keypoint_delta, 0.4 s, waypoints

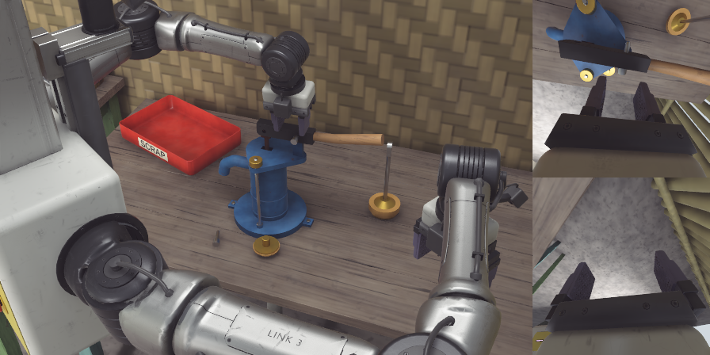R 244 726 701, 0 100 0, 61 0 -80, 94. L 21 779 1174, 5 99 15, 93 0 -37, 44. Base. Camera 1083, -3 62 79, 100 4 0

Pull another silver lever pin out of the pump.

R500500500499500500499501500 L500514500502500501503500502 B500500500
